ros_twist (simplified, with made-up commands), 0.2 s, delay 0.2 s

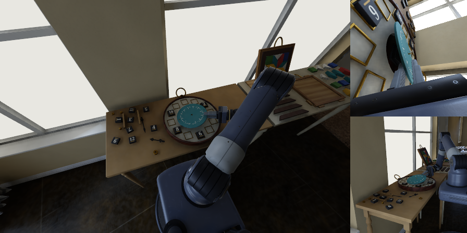R 410 -201 82, 48 84 -25, 13 22 97, 17. Base. Camera 10 130 734, 56 -18 -81, -30 -95 0

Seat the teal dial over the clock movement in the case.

twist: {linear: {x: 0.004, y: 0.004, z: 0.001}, angular: {x: 0.00, y: 0.00, z: 0.00}}
gripper: {position: 0.031}
cmd_vel: {linear: {x: 0.000, y: 0.000}, angular: {z: 0.00}}
